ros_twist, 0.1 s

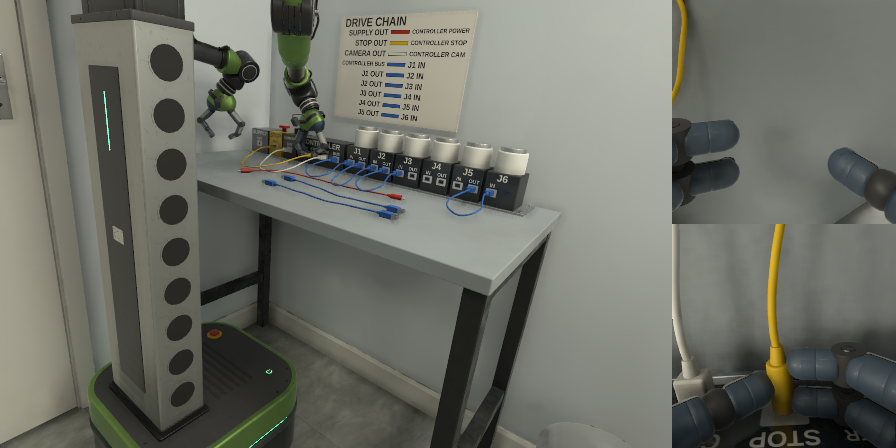R 441 15 852, -1 0 -100, -3 100 0, 6, tips 0 -13 127, 12 10 130, -12 10 130. L 270 248 889, 0 0 -100, -65 76 0, 46, tips 0 32 130, 12 -31 130, -12 -31 130. Base. Camera -529 -840 1062, 76 57 -32, 62 -78 8

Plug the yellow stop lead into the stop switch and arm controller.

right_twist: {linear: {x: 0.014, y: -0.005, z: 0.002}, angular: {x: 0.00, y: 0.00, z: 0.00}}
right_gripper: {position: 0.000}
right_thumb: {thumb_x: 0.000, thumb_y: 0.000, thumb_z: 0.000}
right_index: {index_x: 0.000, index_y: 0.000, index_z: 0.000}
right_middle: {middle_x: 0.000, middle_y: 0.000, middle_z: 0.000}
left_twist: {linear: {x: 0.000, y: 0.000, z: 0.000}, angular: {x: 0.00, y: 0.00, z: 0.00}}
left_gripper: {position: 0.047}
left_thumb: {thumb_x: 0.000, thumb_y: 0.000, thumb_z: 0.000}
left_index: {index_x: 0.000, index_y: 0.000, index_z: 0.000}
left_middle: {middle_x: 0.000, middle_y: 0.000, middle_z: 0.000}
cmd_vel: {linear: {x: -0.003, y: 0.001}, angular: {z: 0.00}}
